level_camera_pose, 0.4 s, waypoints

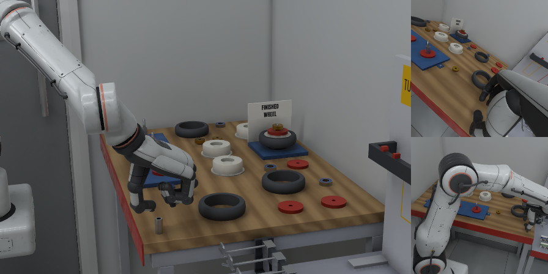R -100 548 1255, -7 99 15, 90 -1 44, 13, tips 24 42 155, 24 92 157, 9 62 105, -14 57 93, -30 55 84. Base. Camera 590, -1 30 95, 100 2 0
R475637564493599515590499544013t500500500i500500500m500500500r500500500l500500500 B500500500

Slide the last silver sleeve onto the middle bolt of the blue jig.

R475639558493599515590500544013t500499500
